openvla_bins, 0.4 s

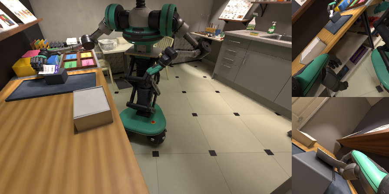R -708 -185 926, 21 96 -19, 21 -24 -95, 0, tips 16 48 121, 20 59 124, 4 61 124, -13 57 121, -27 60 109. L 38 -94 890, 0 83 56, 99 -6 8, 57, tips 15 -11 125, 21 -83 125, 4 -83 125, -12 -84 122, -27 -83 111. Base. Camera 1291, 0 -82 -57

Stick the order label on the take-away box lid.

128 128 128 128 128 128 0 128 126 128 128 126 127 128 127 128 128 128 128 128 127 128 128 128 128 128 128 128 152 128 128 128 128 128 128 128 128 128 128 128 128 128 128 128 128 128 128
